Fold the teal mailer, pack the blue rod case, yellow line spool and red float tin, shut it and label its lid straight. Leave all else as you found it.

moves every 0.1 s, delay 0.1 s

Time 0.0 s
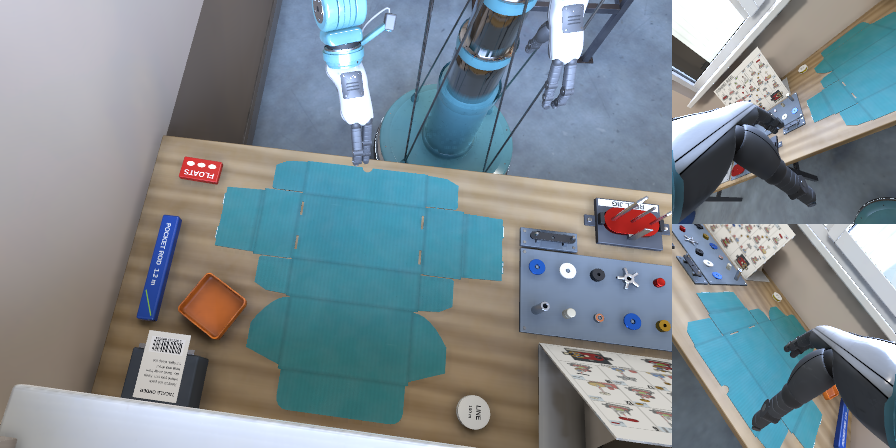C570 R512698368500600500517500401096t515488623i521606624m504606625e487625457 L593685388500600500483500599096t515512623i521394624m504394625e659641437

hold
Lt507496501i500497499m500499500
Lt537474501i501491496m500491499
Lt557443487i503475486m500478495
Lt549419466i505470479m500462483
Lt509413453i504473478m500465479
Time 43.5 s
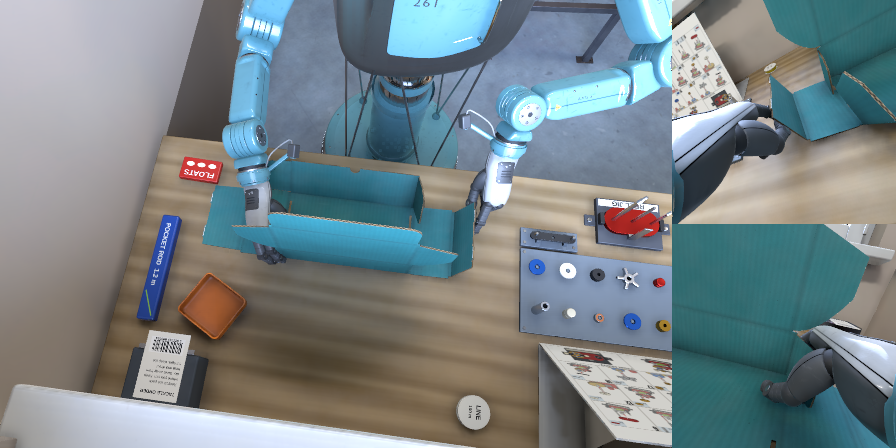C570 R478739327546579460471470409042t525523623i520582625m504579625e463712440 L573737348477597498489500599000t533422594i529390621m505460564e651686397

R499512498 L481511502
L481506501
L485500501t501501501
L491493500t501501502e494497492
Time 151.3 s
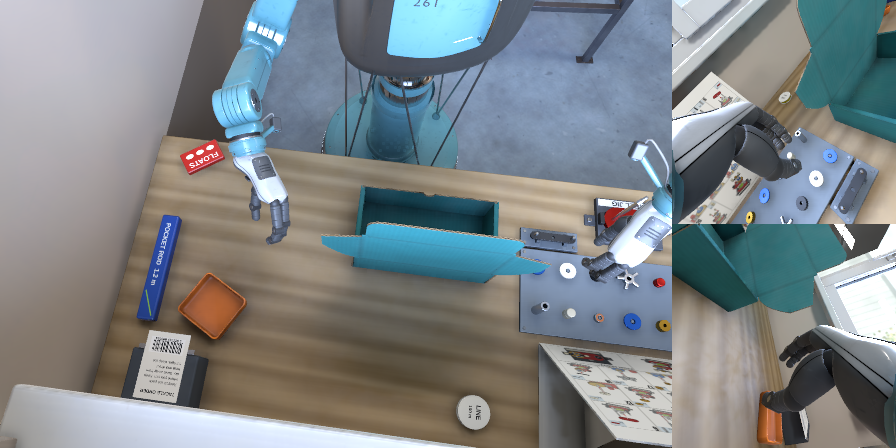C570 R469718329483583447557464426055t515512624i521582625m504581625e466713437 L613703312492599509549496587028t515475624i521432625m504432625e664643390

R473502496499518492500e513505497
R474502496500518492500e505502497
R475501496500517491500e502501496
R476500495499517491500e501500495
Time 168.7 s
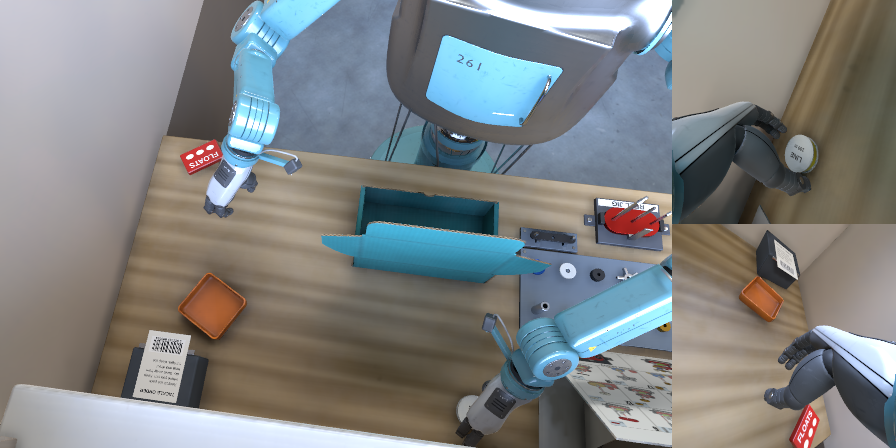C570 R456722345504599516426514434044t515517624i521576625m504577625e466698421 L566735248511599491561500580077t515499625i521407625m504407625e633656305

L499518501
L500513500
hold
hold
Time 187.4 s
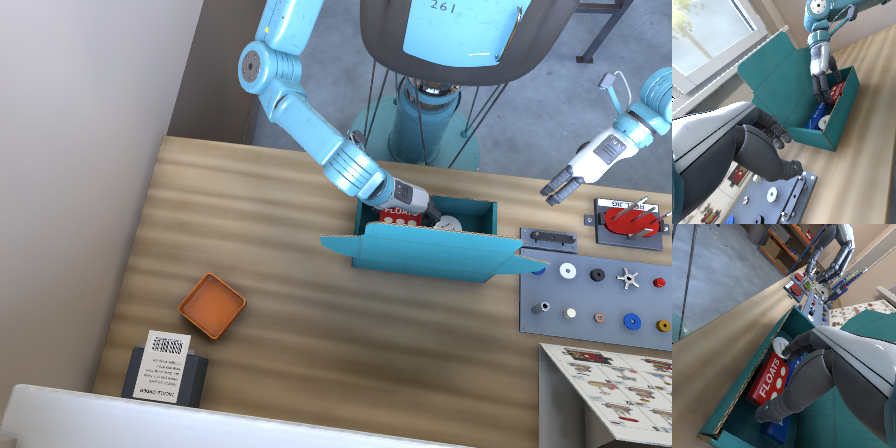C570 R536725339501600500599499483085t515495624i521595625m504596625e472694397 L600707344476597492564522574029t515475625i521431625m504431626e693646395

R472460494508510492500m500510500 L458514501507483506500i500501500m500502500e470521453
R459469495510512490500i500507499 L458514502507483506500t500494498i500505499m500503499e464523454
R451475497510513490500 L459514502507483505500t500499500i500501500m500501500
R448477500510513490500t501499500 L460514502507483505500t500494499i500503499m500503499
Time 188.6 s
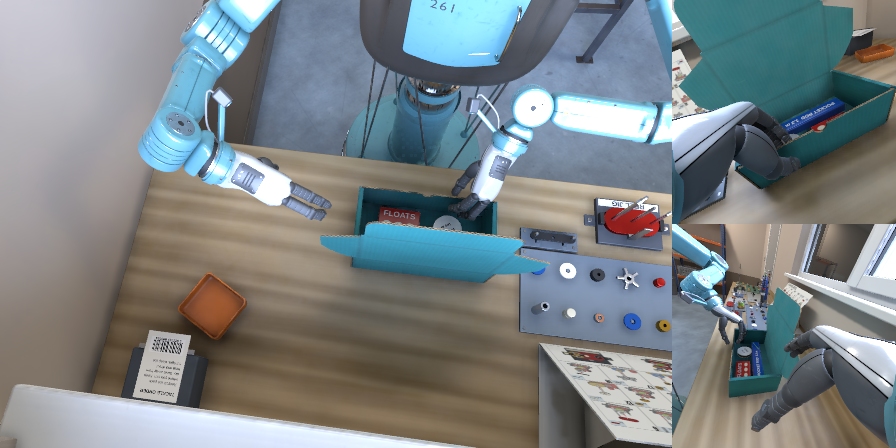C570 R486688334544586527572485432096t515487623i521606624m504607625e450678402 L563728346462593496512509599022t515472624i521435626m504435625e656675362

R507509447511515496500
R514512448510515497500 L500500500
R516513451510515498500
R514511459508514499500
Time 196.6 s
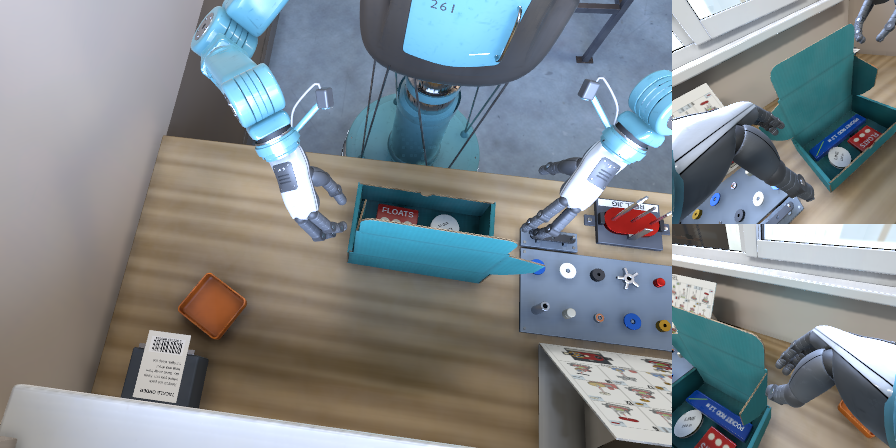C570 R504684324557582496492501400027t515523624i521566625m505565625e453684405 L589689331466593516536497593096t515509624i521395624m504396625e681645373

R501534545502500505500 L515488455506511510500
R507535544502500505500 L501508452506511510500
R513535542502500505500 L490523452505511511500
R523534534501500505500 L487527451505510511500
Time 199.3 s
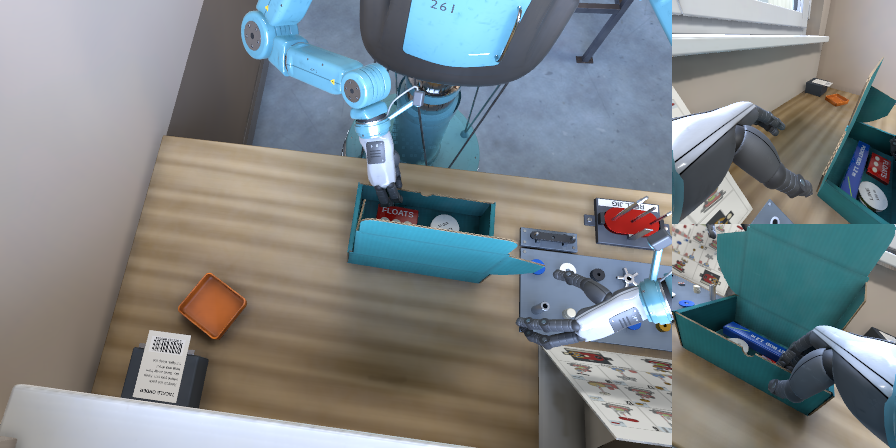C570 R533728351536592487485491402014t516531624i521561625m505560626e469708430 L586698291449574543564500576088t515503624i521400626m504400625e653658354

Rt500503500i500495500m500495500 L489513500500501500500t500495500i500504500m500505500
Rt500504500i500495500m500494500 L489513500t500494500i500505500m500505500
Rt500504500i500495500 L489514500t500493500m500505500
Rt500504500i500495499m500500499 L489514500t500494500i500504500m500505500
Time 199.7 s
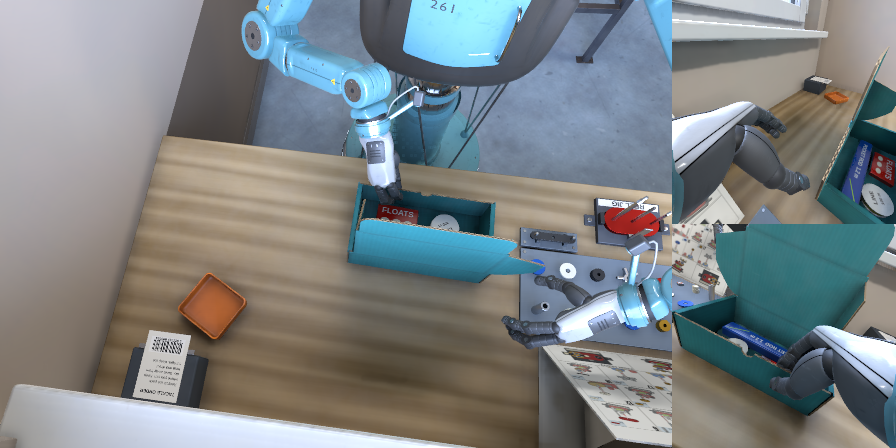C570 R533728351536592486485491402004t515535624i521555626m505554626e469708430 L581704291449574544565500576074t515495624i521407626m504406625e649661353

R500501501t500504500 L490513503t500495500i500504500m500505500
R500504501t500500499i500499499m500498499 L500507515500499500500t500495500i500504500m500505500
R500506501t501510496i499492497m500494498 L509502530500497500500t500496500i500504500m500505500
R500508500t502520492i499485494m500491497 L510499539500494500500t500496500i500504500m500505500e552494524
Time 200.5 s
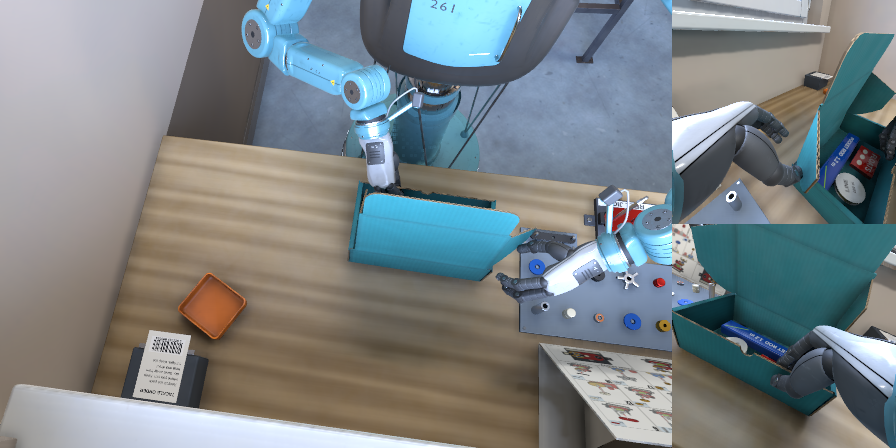C570 R533729351536592486485491402000t516538623i521550625m503550624e469709431 L579707310445575537555500583049t513483624i521418625m504419625e667660363

Rt502525489m501492496 L477497509500489500500t503497501i500505500m500505500
L477494502501489500500i500505500m500505500
L480493499501490501500t502497500i500505500m500505500
L485494497501490500500t502496500i500505500m500505500
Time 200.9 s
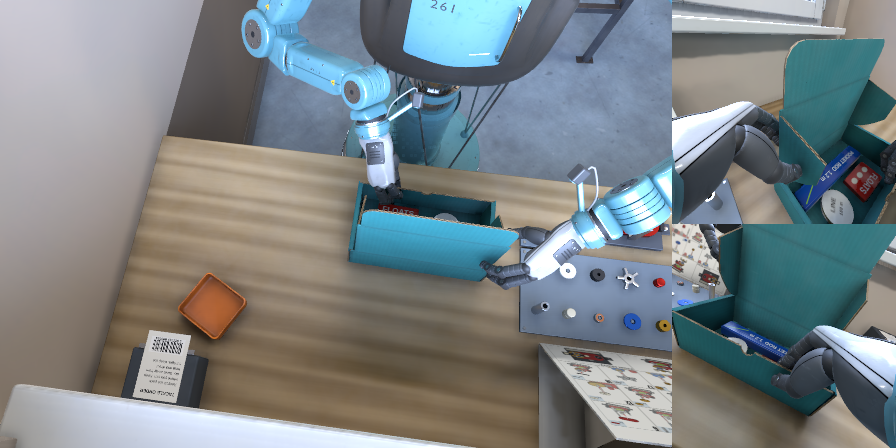C570 R533729351536592486485491402000t516539623i521551625m504551624e469709431 L572706313440575529544500590042t513481624i521423626m504424625e668654362

L488494496500490500500t503500500i500505500m500505500
L490494496500491500500i500505500m500505500
L492494495500492500500i500506500m500505500e496501497
L494495495500493500500i500506500m500505500e497501498
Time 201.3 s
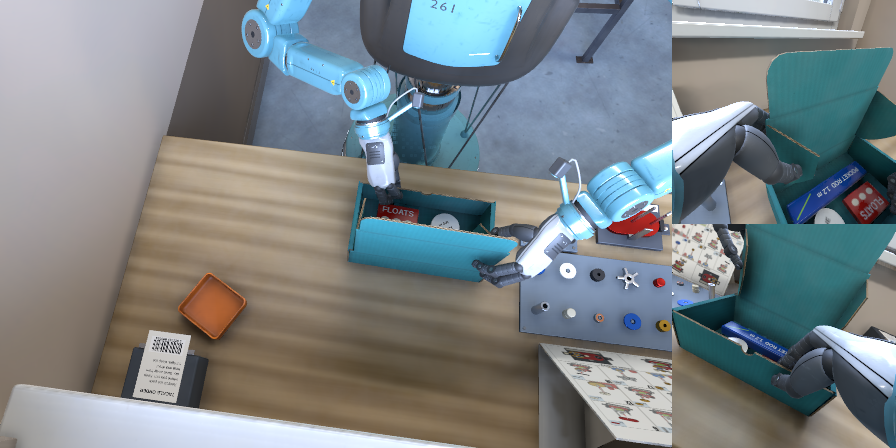C570 R533729351536592485485490402000t516539623i521551625m503551624e469709431 L566703312437575520530500595035t513481624i521431626m504432625e666652360

L495496495500494500500t502499500i500506500m500505500
L496497496500495500500i500506500m500505500
L497498497500495500500i500500499m500505500
L497498497500496501500m500505500
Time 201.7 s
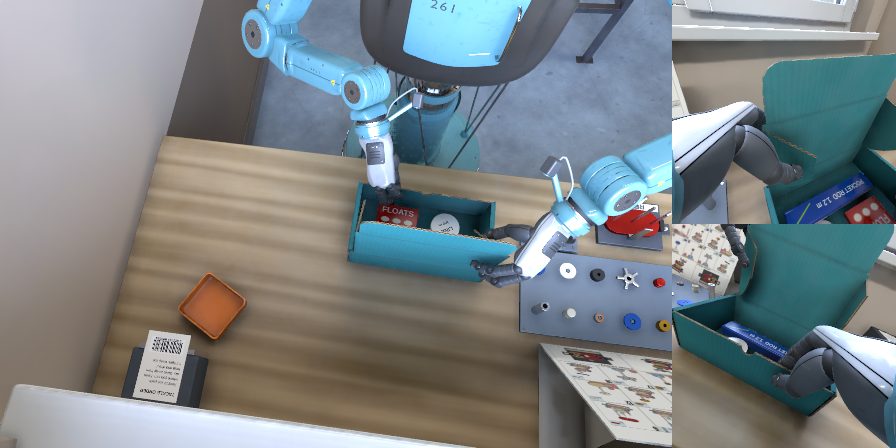C570 R533729351536592485485490402000t516539623i521551625m503551624e469709431 L564702310435575515522500597030t513482625i521437626m504438625e665653360

L498499497500497500500i500498500m500505500
L498499498t502491499i500505500m500501499
L498500499t503479496i500512497m500503498
Lt504470492i499518494m501506496
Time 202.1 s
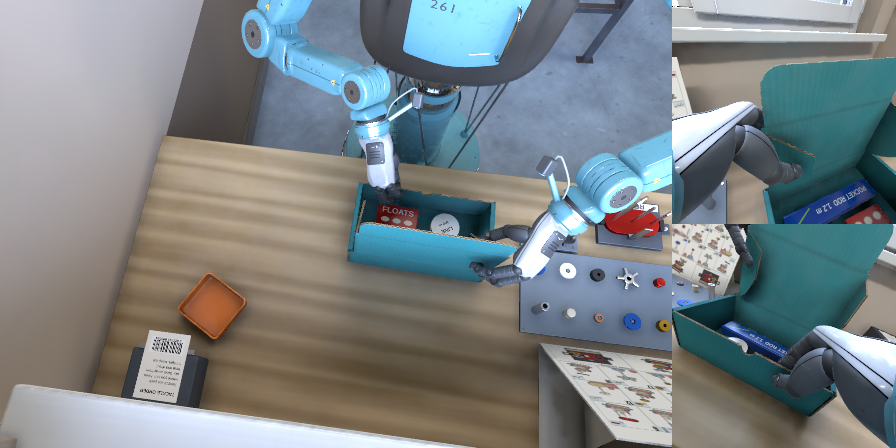C570 R533729351536592485485490402000t516539623i521551625m503551624e469709431 L563701309435575512519500598025t514479624i521439625m504441625e664654359

Rt501524489 L499500499t503475492i499515493m501509495
Lt500489497i499511496m500506498
L500500500t500491497i500512496m500505499
Lt501488496i500513495m500506499
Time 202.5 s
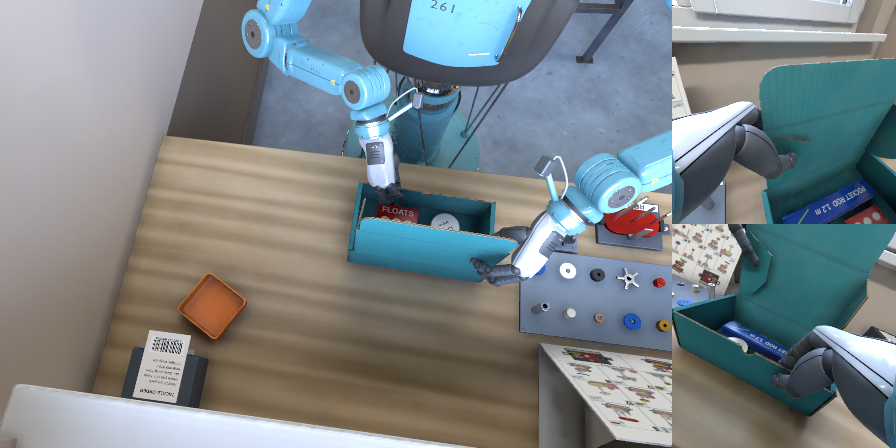C570 R533729351536592485485490402000t516539623i521551625m503551624e469709431 L563701309435575512519500598004t515464622i520446623m505446623e664654359

L500500500t500492498i500509497m500504499
Lt500488497i499511497m500506499
Li499511496m500506498
Lt500486496i499512496m500507498
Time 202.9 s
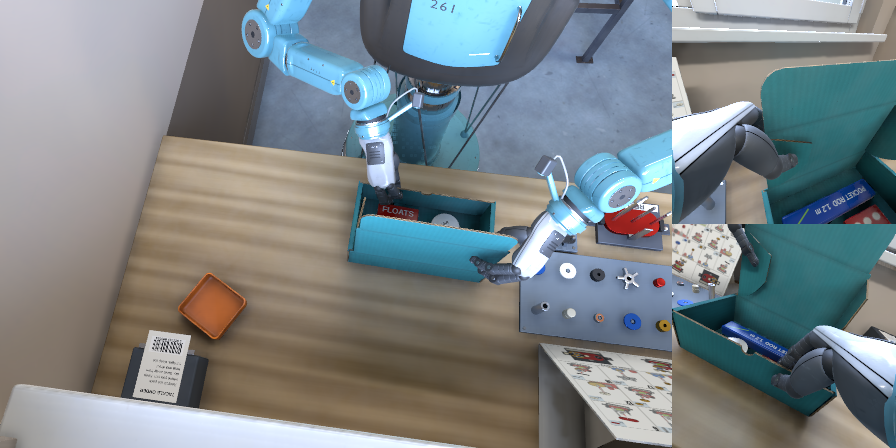C570 R533729351536592485485490402000t516539623i521551625m503551624e469709431 L563701309435575512519500598004t515466623i520448624m504447624e664654359

Lt500484495m500507497
hold
hold
L501501502t501487496i500509496m501506498
L502500504t500495499i500503499m501502499
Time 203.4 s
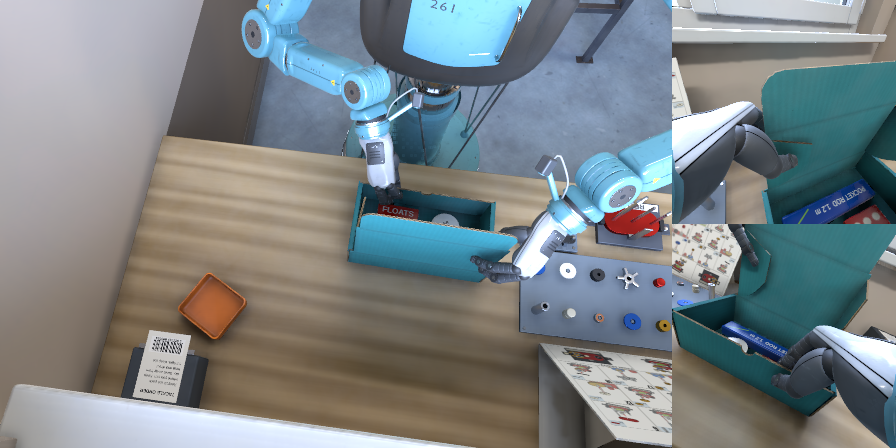C570 R533729351536592485485490402000t516539623i521551625m503551624e469709431 L563701309434575512519500598003t514467623i519449624m503449624e664654359

Rt500524489m501491495 L503497504t500501500i500499500m500499500
L504494502t500501500i500498500
L506490500t500501500i500498500m500498500
L507485499t500501499i500498499m500498499
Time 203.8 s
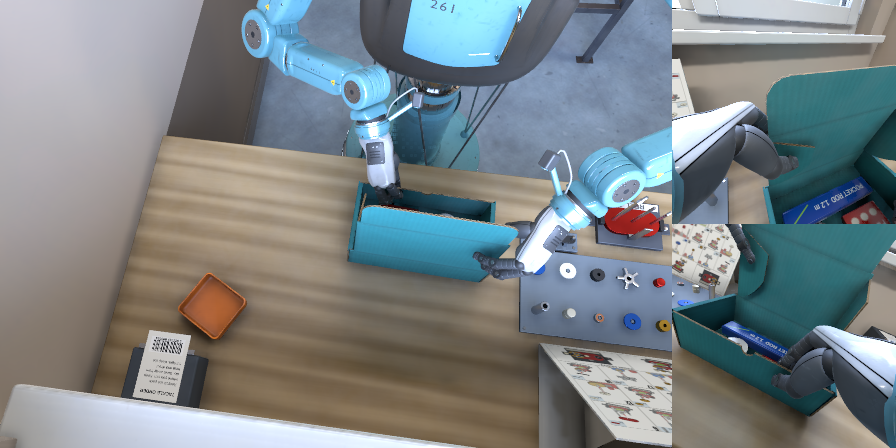C570 R533729351536592485485490402000t515539623i521551625m503551624e469709431 L564699311435575512519500598008t514470624i519446625m503446625e665654360

L508477498t501504500i500493500m500493500
L508472497t502506500i501489500m500489499
L505471498495500500500t502505500i501488500m501489499e506485503
L500473499490499498500t502503500i502494500m501495500
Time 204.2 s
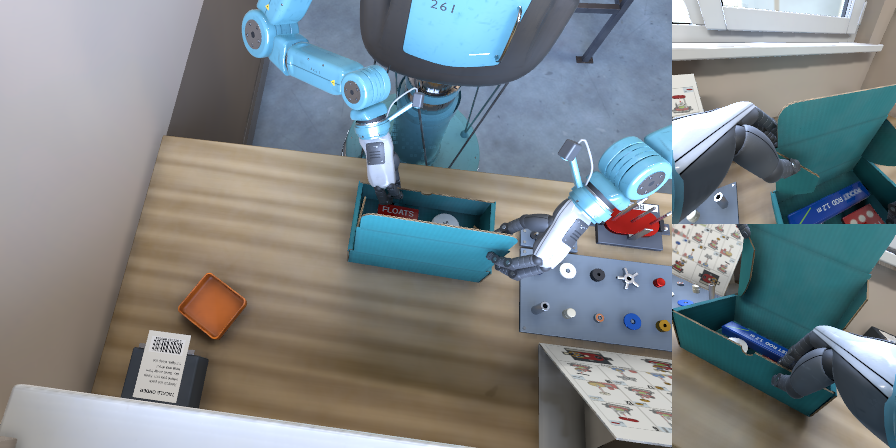C570 R533729351536592485485490402000t515539623i521551625m503551624e469709431 L568690310434575512519501598023t514475624i520437625m503437625e668649362

L494476501486499496500t500499501i501499501
L490478502484498495500t500496501i501502501m500501501
L486479504484497494500t500495500
Rt500524490m502490495 L484481504485496494500
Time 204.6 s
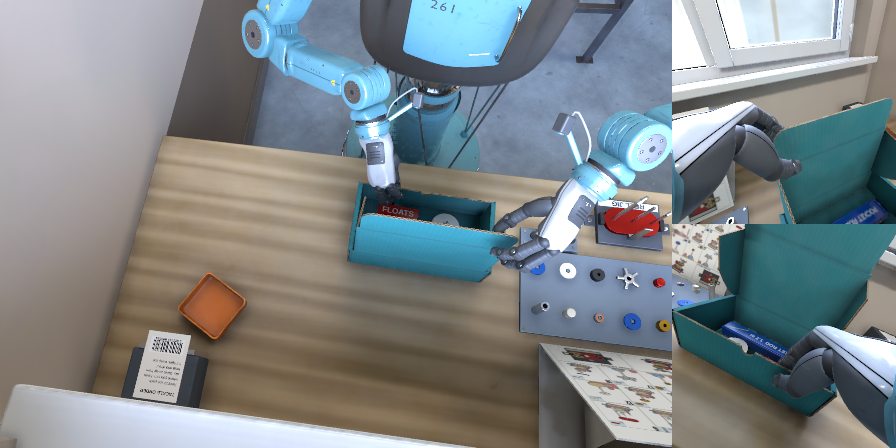C570 R533729351536592485485490402000t515539623i521551625m503551624e469709431 L566681310438579497518518597027t515475625i521434626m504434625e669647362

L489487502490497496500
L496496500496499498500
L499500499
hold
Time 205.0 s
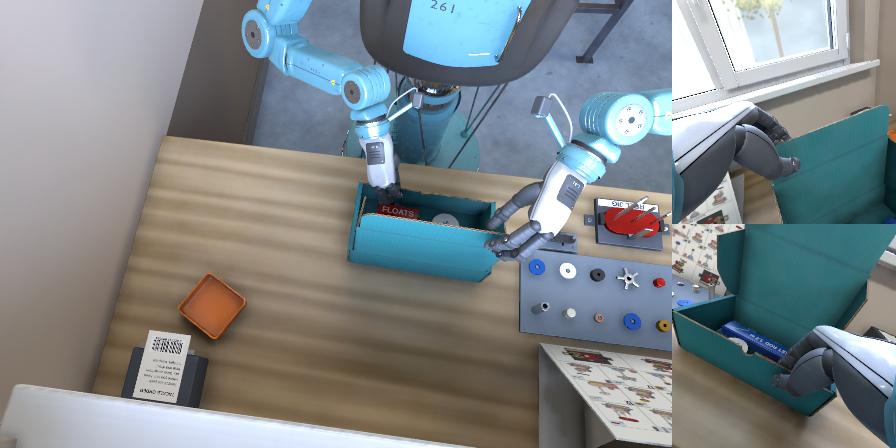C570 R533729351536592485485490402000t515539623i521551625m503551624e469709431 L562675311444581483515531594023t515472624i521435626m504434625e665646359

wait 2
R500509501t499522490i499484492 L501499500t500498500i500504500m500503500
R500511501t498519492i499486494m501492496 L501498500t500496500i500506500m500505500
R499511501t498517493i500487494 L501497500i500506500m500505500
R499511501t502517494i500488495m501495498 L501498500t500496500i500506500m500505500
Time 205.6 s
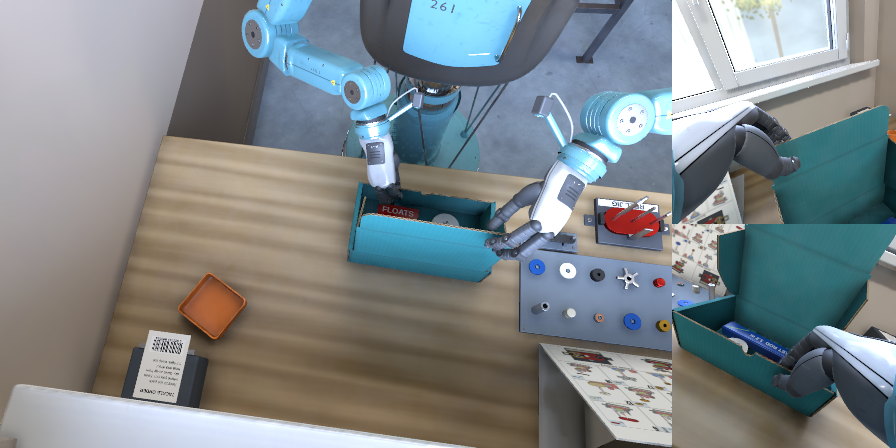C570 R533729351536592485485490402000t515539623i520551625m503550624e469709431 L562675311443581483516531594018t516471624i521438626m504437625e665646359

Rt502516494i498489495 Lt500496500i500506500m500505500
Rt501515494i497490495 Lt499496500i500507500m500505500
Ri498490496 Lt499496500i500507499m500506499
Rt500514495m501495498 L500501500499500500500t500496500i500505499m500506500
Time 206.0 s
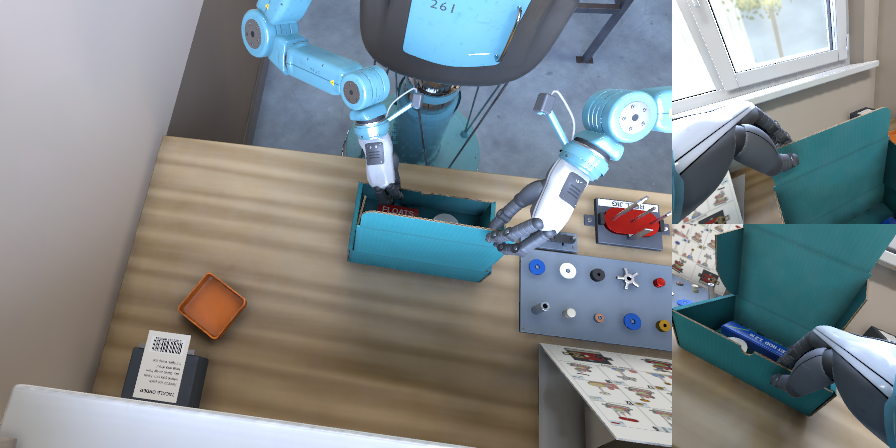C570 R533729351536592485485490402000t517539623i522551625m504551625e469709432 L562674311443581483516531594007t515466624i521445626m504443626e665646359

Ri499490496 L501503509495500500500t500499500i500502499m500502500
L503505518490499500500t501495498i499505498m500500499
L503506521487499500500t501489496i499509496m500501498e507513506
Ri498491496 L503506519485499500500t501486495i498512495m500503498e505515506
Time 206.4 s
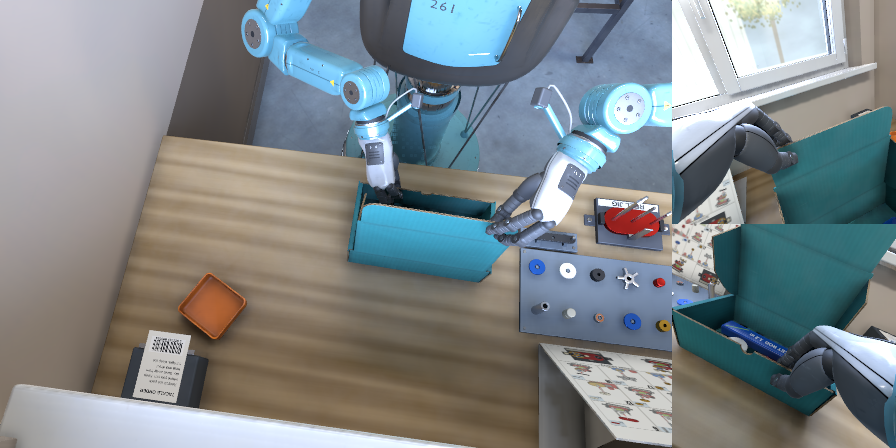C570 R533729351536592485485490402000t517539623i522551625m504551625e469709432 L563675315444579477515537592001t515463624i521448626m504448625e667648360

Rt500513496 L502507515484499501500e504519506
L502508511483499502500i499513495e502522506
Rm500495498 L501510509482499502500
L501511508482499501500t500489496
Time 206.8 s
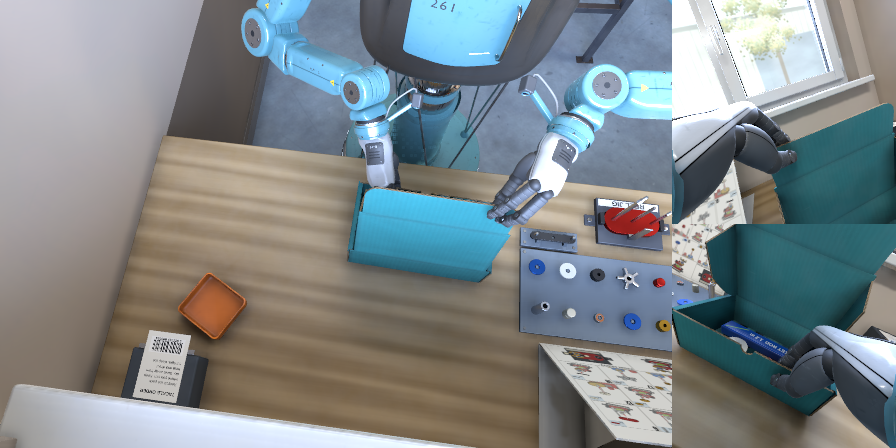C570 R533729351536592485485490402000t517539623i521551625m504551625e469708432 L564676320443572461513555582000t516461623i520447626m504448624e668655363

L501512508483499501500
L500513506483499501500
L500515504482499501500
L499517502482499501500e495522506
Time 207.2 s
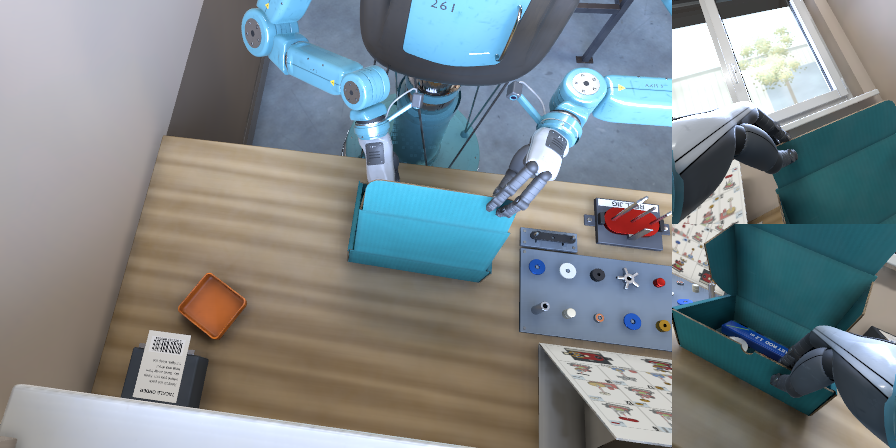C570 R533730351536592485485490402000t517539623i521552625m504551625e469708432 L565677324442556441510577563000t517461623i522447626m504448624e668665366

L499519501482498501500e493521504
L498519499484498501500t497491497m501504498
L497520492490498500500
L496519484496497499500
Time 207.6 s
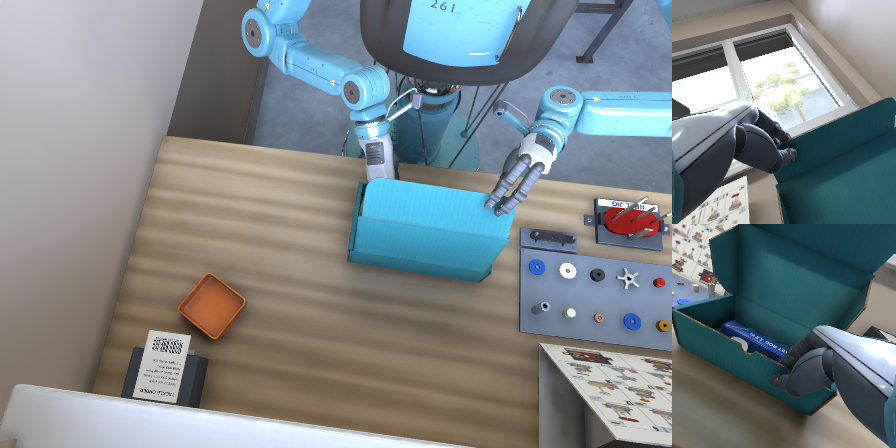C570 R533730351536592485485490402000t517539623i521552625m504551625e469709432 L565681325442537427506591542000t517459623i522446626m504447624e666673368

L495519478499497498500
L495518477500497498500
L495519479501497498500
L496519482501497498500
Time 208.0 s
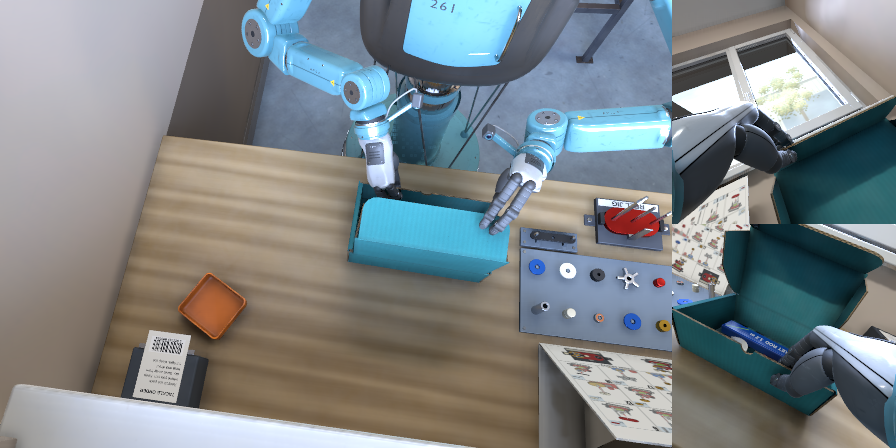C570 R533730351536592485485490402000t517539623i521552625m504551625e469709432 L564686319445534424506592538000t515461623i522448626m505447625e662677367

L497515488501498498500
Lt501487495i498510496m500507497
hold
hold
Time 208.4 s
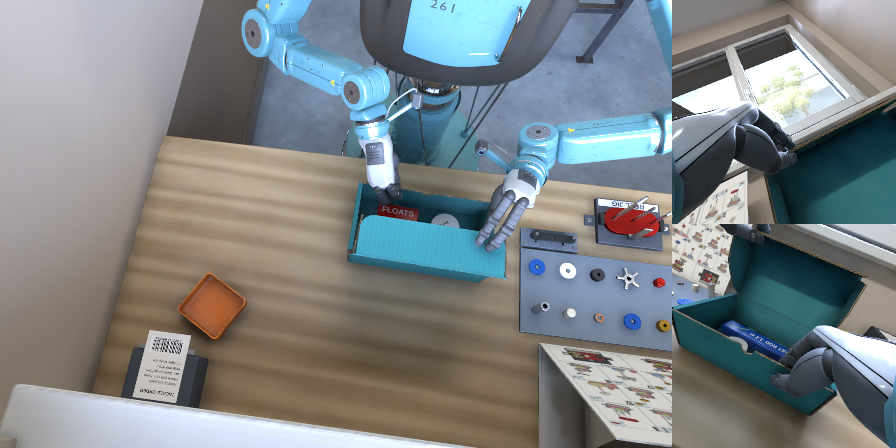C570 R533730351536592485485490402000t517539624i521552625m504551625e469709432 L563690313448534422506593537000t514463624i522450625m505446625e659678366

R500501499500500500500t499513495
hold
hold
hold
R500500499
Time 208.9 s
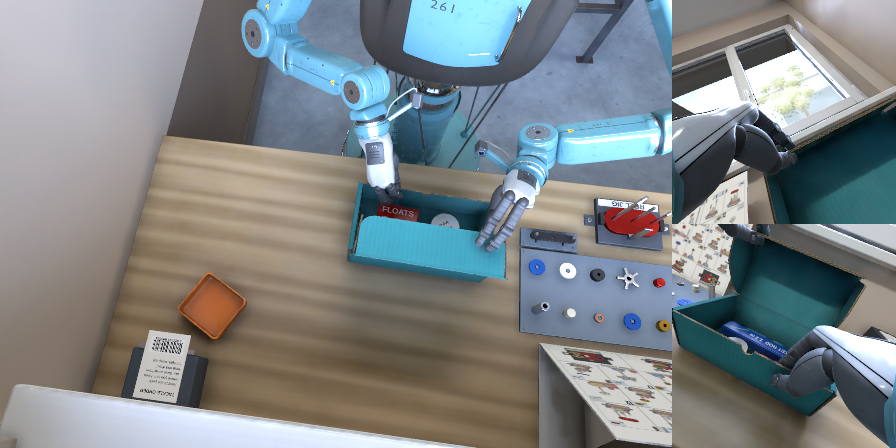C570 R533729351536592485485490402000t516539624i521552625m504551625e469709432 L563690313448534422506593537001t514463624i521450625m505446625e659678366

hold
hold
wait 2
Rt500507498i500495498m500497498 L500499504503500499500t501493498i499505498m500504498
Rt501500500i500499500m500499500 L501492510505499498500t500501500i500501500m500501500
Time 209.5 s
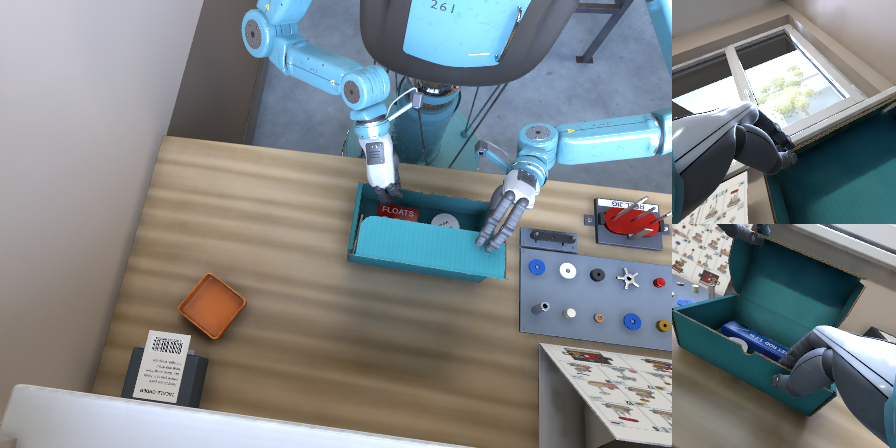C570 R533729351536592485485490402000t516539624i521552625m504551625e469709431 L563690313448534422506593537001t514463624i521450625m505446625e659678366

Rt500499500i500501500m500501500 L501484517510498497500i500499500m500499500
R500501500t500499500i500502500m500502500 L501480521515496495500t500502500i500498500m500497500
R500500501t500499500i500502500m500503500 L499477522518496494500t500502500i500495501m500497500e496486490
R500497501501500500500t500498500i500503500m500503500 L496477520518496493500t500502500i500495500m500496500e488484484
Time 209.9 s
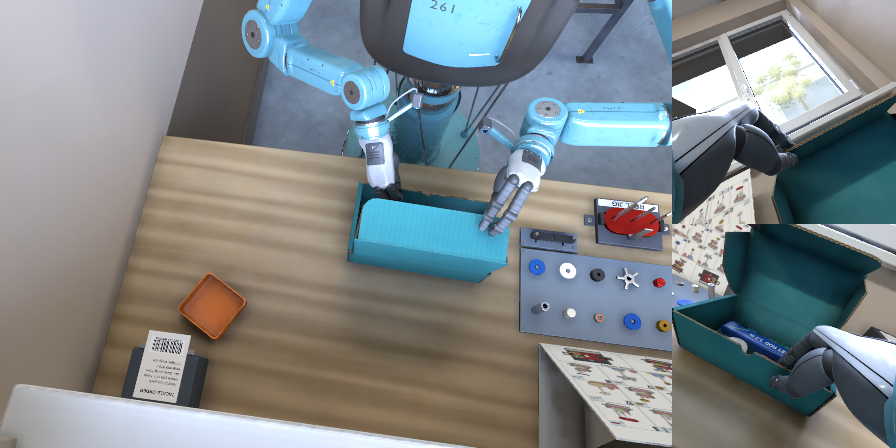C570 R533729350536592485485490402001t516536624i521553625m504552626e469709431 L563684320452546425508587549003t514465624i521450626m504445625e661676366

R500487501t499493500i500509500m500510500 L493477515518496493500t501508500i500484499m500492500e481482480
R500479500499497500500t499494500 L492478509518496492500t501513500i500481500m500487500
R498481500497491501500t499497500 L487480499518497491500t501517500i500481499m500485500
R495488500495486501500 L482482490518499490500t500517500i500480500m500484501
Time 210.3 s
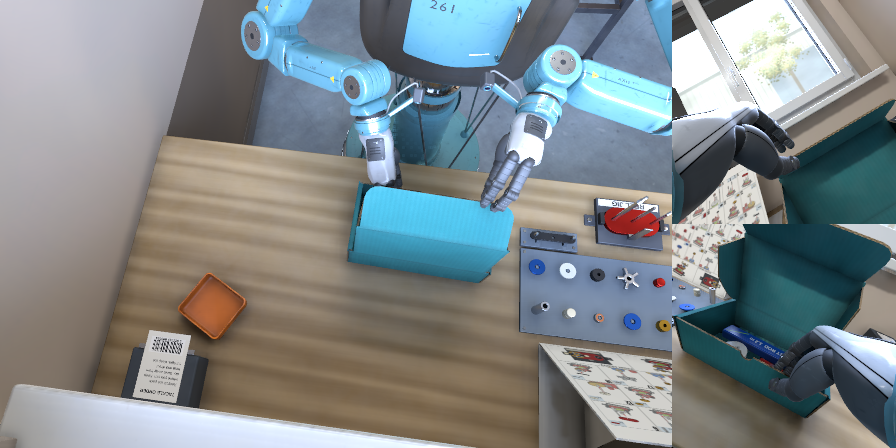C570 R533724351536592486486490401015t516531624i521561625m504561626e468708429 L561675326462568438512571570021t515473624i521438626m504436625e654668358

R493492500494483500500 L478484485517500490500t500518500i500481500m500482501
R492493501493482499500 L476487485517500490500t500513500i500485499m500485500
R491493502493482499500 L472494485517500490500t500506500e462477486
R490493502493482498500 L468499484517501489500i500497500
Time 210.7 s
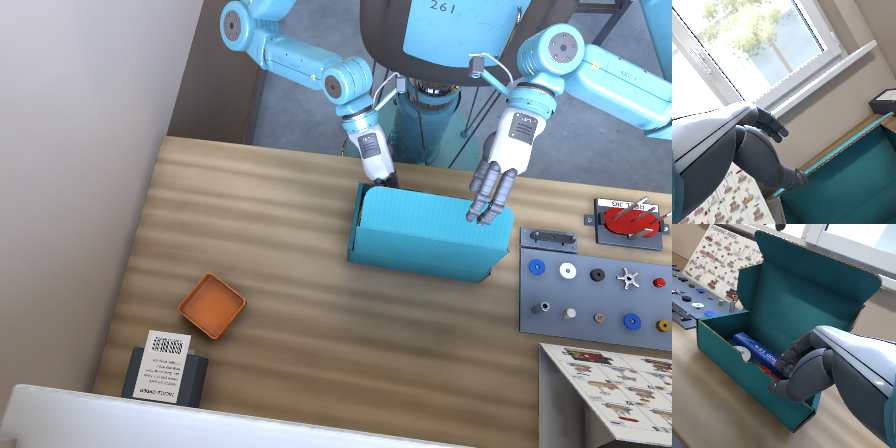C570 R531720351538591487506483402017t515531624i521563625m504563626e458701430 L555670323472584454519552583061t515492625i521416626m504417626e641659350

R489492501493482498500 L466502484516501489500
R489493501493482498500 L468503486515502490500
R488492502493482498500 L480502492509501494500
R487492502493483497500 L493501497
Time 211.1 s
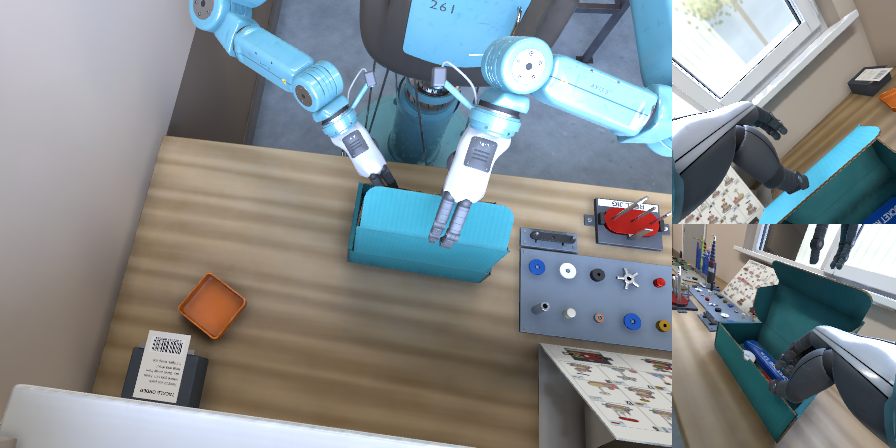C570 R527717352543589488530473409017t515531624i521563625m504563626e446690430 L542670317486596476526527593070t515496624i521411626m504411625e623651346

R487492501492484497500
R486493499491484496500
R484495497490485496500e492486501
R483496495489485496500e501504505
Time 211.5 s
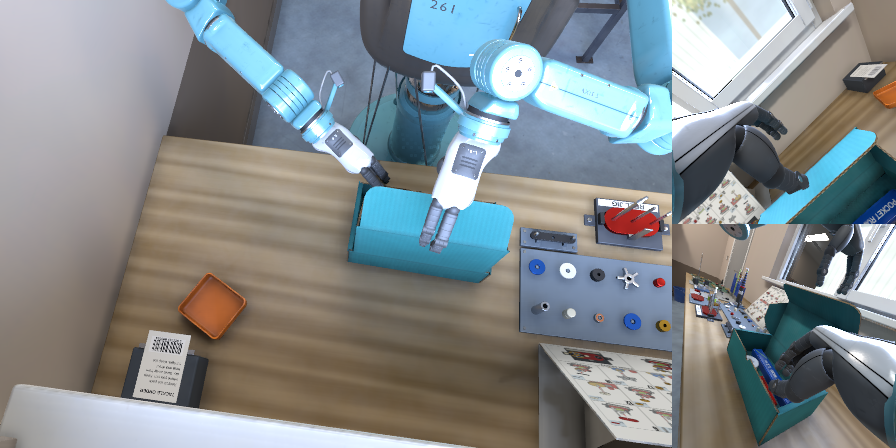C570 R522714352549586489550462422017t515531624i521563625m504563626e438677430 L539670316489598482528521594070t515496624i521411626m504411625e621650346

R485499494489485496500e508517505
R486501491487486495500
R486507488486487495500
R486512487485488495500
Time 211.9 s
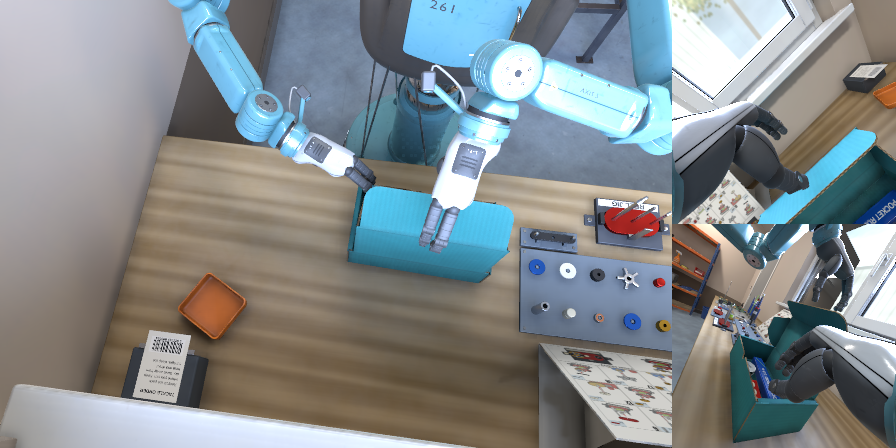C570 R515712350557581487562448441017t515531624i521563625m504563626e440681431 L539670316489598481527521594070t515496624i521411626m504411625e621650346

R487515486485489496500
R488517487485491497500
R493519489487493497500
R498519493490495498500
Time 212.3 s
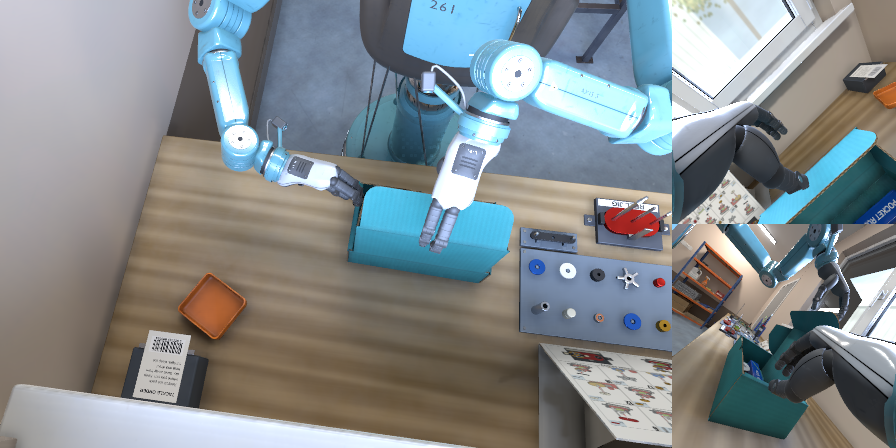C570 R509718343566573480565432467017t515531624i521563625m504563626e448692427 L539670316489598481527521594070t515496624i521411626m504411625e621650346

R500512497494497500500
R500504499
L500500500
hold
